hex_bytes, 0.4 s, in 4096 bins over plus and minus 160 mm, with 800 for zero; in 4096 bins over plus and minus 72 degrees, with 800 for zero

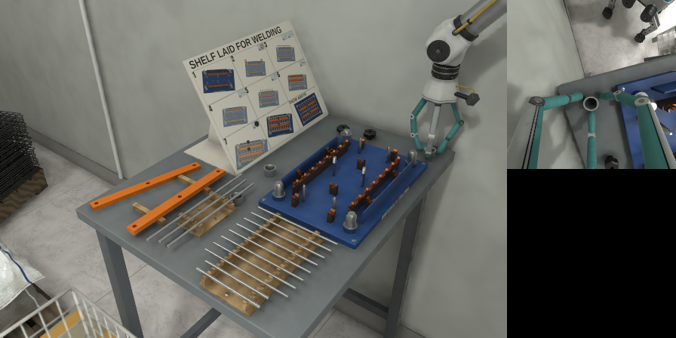R 432 624 1024, 0 100 0, -99 0 -11, 40, tips 0 -27 199, 23 13 200, -23 13 199. Base. Camera 640, -2 55 84, 100 3 0

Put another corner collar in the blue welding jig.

800800800800800800D608008598187AC7D48188557DC81B800800800
